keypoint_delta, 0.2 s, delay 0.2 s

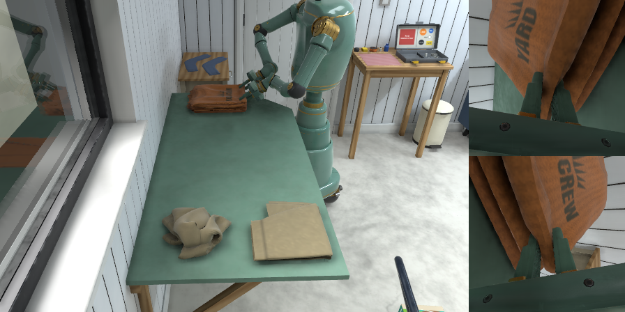R 48 978 2249, -82 57 -5, -57 -82 -2, 16. L 46 979 2082, -82 57 -3, 57 82 3, 13. Base. Camera 1039, 0 55 83, 100 0 0

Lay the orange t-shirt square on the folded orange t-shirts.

R495495500507509500493490500 L494493501511513499493488498
